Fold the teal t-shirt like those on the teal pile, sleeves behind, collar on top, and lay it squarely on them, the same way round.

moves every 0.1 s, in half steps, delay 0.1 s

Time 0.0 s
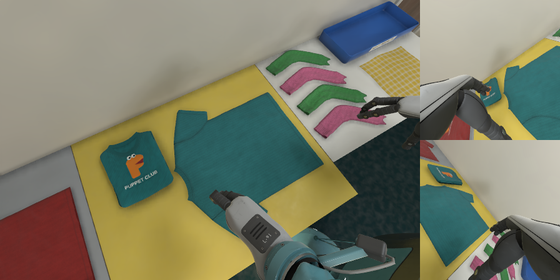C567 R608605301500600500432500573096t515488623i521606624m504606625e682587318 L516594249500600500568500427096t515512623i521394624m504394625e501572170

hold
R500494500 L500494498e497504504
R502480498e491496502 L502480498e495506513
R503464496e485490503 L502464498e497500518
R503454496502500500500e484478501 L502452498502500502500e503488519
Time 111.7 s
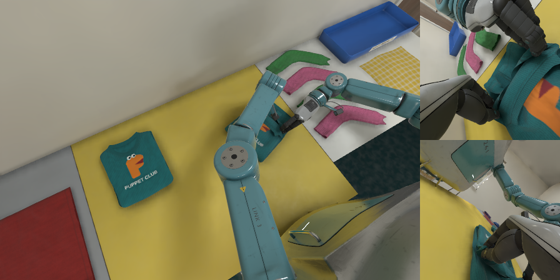C567 R573665330452583472437446445002t512536625i517553626m504553626e665620320 L548665358462592508427476436000t514466625i521452625m505451625e517603277

R502500502
hold
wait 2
R502500500t504521492i502485494m501494496 Lt503478492i499510496m500503498
R504500501t503507496i503497498m500503498 L502500502t502492497i500497500m499493500
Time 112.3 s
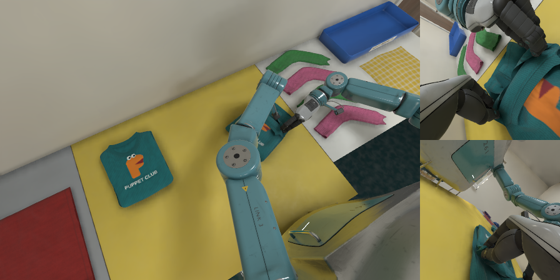C567 R573665330452583472437446445002t512536625i517553626m504553626e665620320 L548665358462592508427476436000t514466625i521452625m505451625e517602277

R504500503500500498500t503492499i503513500m500514499 L504500503t501507499i501483502m499486500
R504500503t502486500i502517500m500515500 L505500505502500498500t501513500i500483500m500483500
R506498503502500498500t501484500i501519498m500515500 L503498505t501516500i500480498m500483500
R506498503502500498500t500491500i501510499m500507500 L504498503502500498500t500509500i500488499m500490501
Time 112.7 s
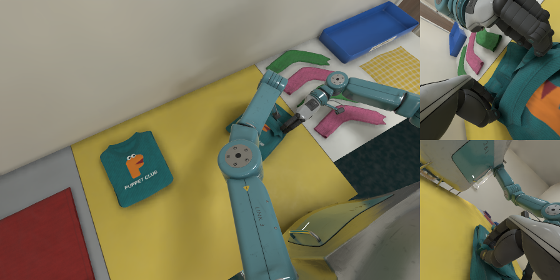C567 R574665330453584473436446444024t515527624i521566626m504567625e665620320 L549665359463592509427477436022t515473625i521436626m504436625e518602277

R503496505t500497500i500503500 L504498503t500503500i500495500
R503496505502500498500 L504498503501500496500
R504494503503500496500 L504498503501500496500
R502494502503500496500i500499500 L502498502503500496500
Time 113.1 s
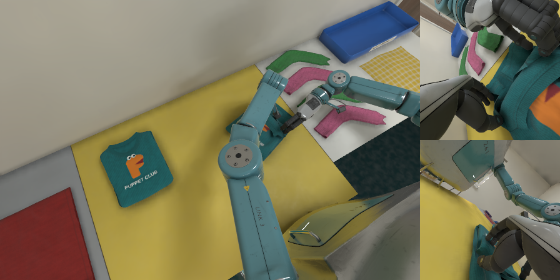C567 R575664331455585474435449443035t515521624i521572626m504572625e666618321 L550665360465593510426479436035t515478624i521428625m504429626e518602277

R500492502505500497500 L502496500503500496500
R500492500507500493500e506482509 L500494500505500495500
R498488498512500490500 L498490500505500493500
R494484497514502488500 L496486497506500491500e467496494
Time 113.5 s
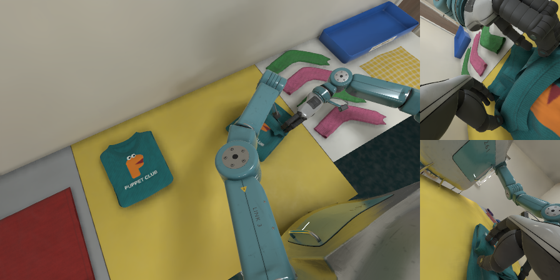C567 R575662332459589479433455441035t515522624i521572626m504572625e667615322 L550663360468594513426484435035t515478625i521428625m504429626e515603276

R493482497517502487500 L497482493506500489500e460492495
R493480497519502485500 L495482493506500489500e459492492
R491478496519502485500 L496482491506500489500
R491482494519502485500 L496482491506500489500
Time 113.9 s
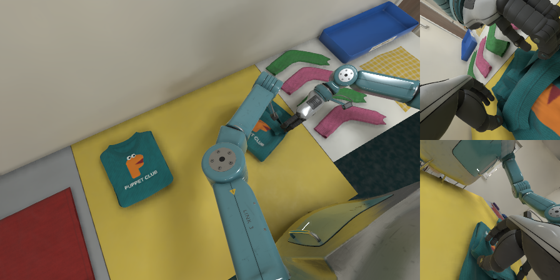C567 R574659331467594490429469437035t515522624i521572626m504572625e668610325 L550660359475595517425492434035t515478625i521428625m504429626e507602274

R489484494519500485500 L496484491507500487500
R489488494517500485500 L494488489507500487500
R487492493517500485500 L492490488506500489500
R485492493517500485500 L492492488508500487500
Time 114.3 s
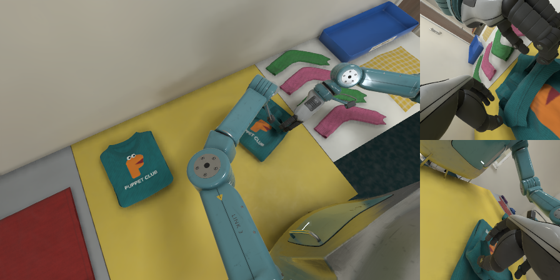C567 R572656331478597504426485435035t515522624i521572626m504572625e666607328 L549657357483596521425501434035t515478625i521428625m504429626e499604271

R483494491515500485500 L490494486508500487500
R479494490515500485500 L489494484508500489500
R479496490515500486500 L489496482506500489500
R479496490514500488500 L489496484506500489500
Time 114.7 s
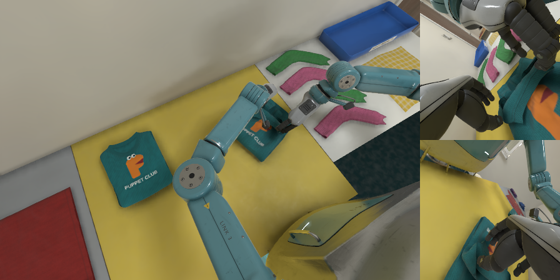C567 R569655329489598515425502434035t515522624i521572626m504572625e660606331 L547655354491596527425512435035t515478625i521428625m504429626e492607266

R481498490512500488500 L489496484506500491500
R483498491510500488500 L489498484506500491500
R483500491510500490500 L488498486505502493500
R485498493510500492500 L490500488503502493500
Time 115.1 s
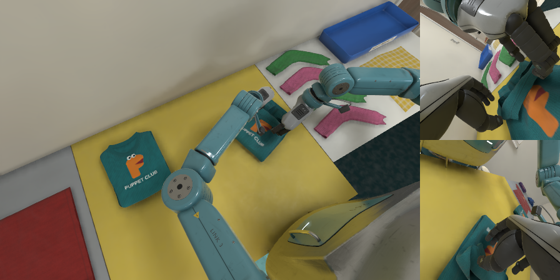C567 R565655328497597524426514434035t515522624i521572626m504572625e653606333 L545655350498595532426520435035t515478625i521428625m504429626e487609261

R489500496507500493500 L494500491503500494500
R491500496505500495500 L495500493503500496500
L497500495
hold
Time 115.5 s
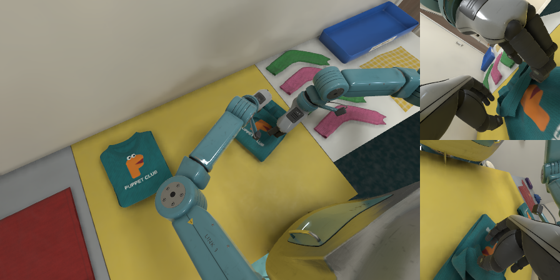C567 R563654327502596529427521435035t515522624i521572626m504572625e649605334 L544654349502594534427524436035t515478625i521428625m504429626e485610258

hold
R498500498t500503500i500496500m500498500 L498500498500500498500t500495500i500503500m500503500
R495502495502500498500t500505500i500494500m500496500 L495500495t500493500i500505500m500506500
R491502492i500494500m500496500 L491502494500500498500i500505500
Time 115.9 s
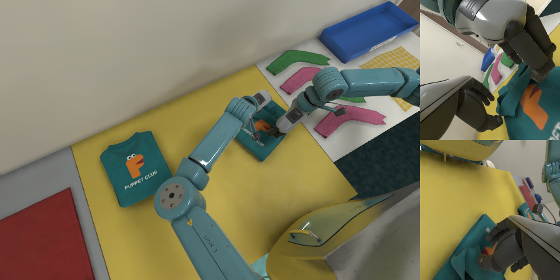C567 R563655326502596529427521435032t515523624i521569626m504571625e648606334 L543654348502594534427525436031t515476625i521430625m504430626e484611258

R491502492502500498500t500504500i500494500m500496500 L491502492500500498500t500495500i500505500m500506500
R489502492503500496500t500504500i500494500m500496500 L489502492501500496500t500495500i500505500m500506500
R490502490503500496500t500504500i500494500m500496500 L489504492i500506500m500506500
R488504490503500496500t500504500i500494500m500496500e481496505 L488504490503500496500t500495500i500506500m500506500
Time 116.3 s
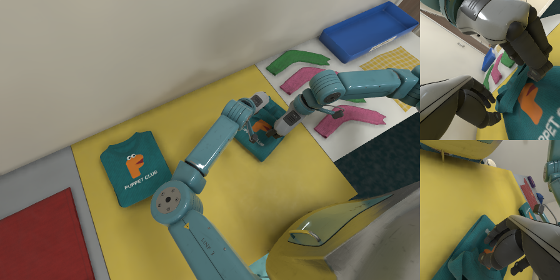C567 R561655325504595531427524436020t515528624i521562626m504566625e645606335 L541655347504594534427526436017t515469625i521436626m504438626e482611255

R488506488505500497500t500504500i500495499m500496500 L488506490503500496500t500495500i500506500m500505500
R488506490505500495500t500504500m500495500 L486506489501500496500t500495500i500505500
R488506488503500494500t500504500m500495500 L488508490501500494500t500497499i500503499m500502499
R488508490503500494500t500504500m500495500 L487508492503500494500t500491497i500506498m500504498
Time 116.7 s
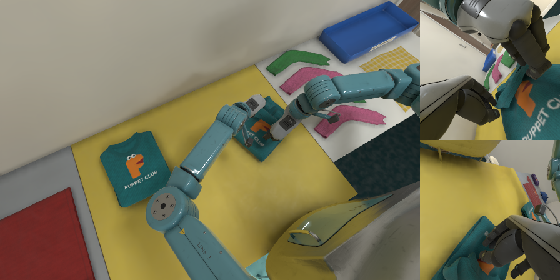C567 R558656322507594534428528437009t515534624i521556625m504559625e640606335 L538656344507593536428530437005t516463624i521443625m504444626e480613252

R490510490505500495500t500501500i500501500m500501500 L489510492503502494500t500499500i500501500m500501500
R491510492505500495500t500505498i500497499m500499499 L491510494m500499501
R495512495505500495500t500502500i500500501m500498500 L493512495501500496500m500498501
R496514497t500504499i500499500m500498500 L496516497501500496500
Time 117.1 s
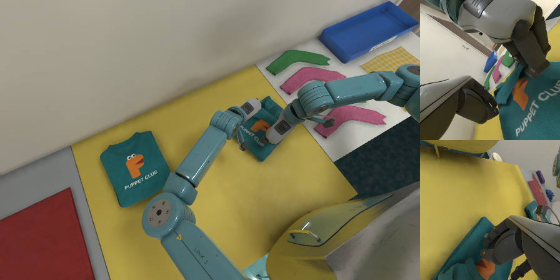C567 R557658321511592537429534438003t516538623i521555625m504557625e636607335 L537658343510592537429533438002t515462624i521445625m504444626e479614249

R496518497t501510497i499495498m500497499 L498520498
R498522498t500500501i500501500m500499500 L500522498
R500522498t500501500i500499500m500499500 L500524498
R500520498t500498500 L498522500
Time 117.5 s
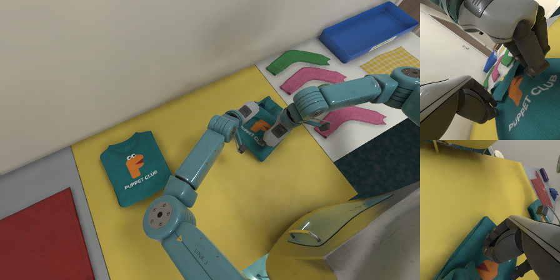C567 R556663320511592538429534438000t516540624i521555625m504555625e635609334 L536663342511592537429534438003t515462624i521444625m504444626e479616248

R500516500t500497501i500501501m500500501 L500516500
R505510505 L507508505
R512504512 L514504511
R523502521 L521502518
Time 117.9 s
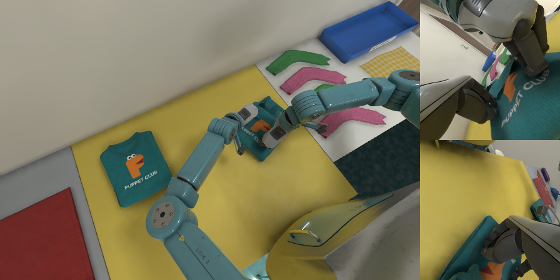C567 R557665321511592538429534438003t515538624i521555626m504556626e637610334 L537665343512592537429534438003t515462624i521444625m504444626e481617249

R528500524 L526502523
R528500524 L528500526
R526500523 L526500523
R523500521 L523500521
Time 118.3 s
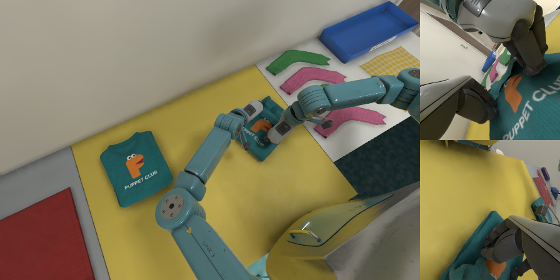C567 R562665326511592538429534438003t515537625i521556626m504556626e643608334 L543666348511592537429534438003t515462624i521444625m504444626e487618255

R521500518 L521500518
R519502516 L519500518
R517502515 L517500515
R517500515 L515500515
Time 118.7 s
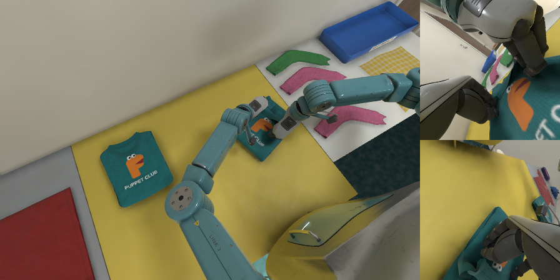C567 R567665329511592538429534438003t515537625i521556626m504556626e647607334 L547666352511592537429534438003t515462624i521444625m504444626e491618258

R516500513 L516500513
R514500513 L516500513
R514500513 L514500513
R512500510 L512500510
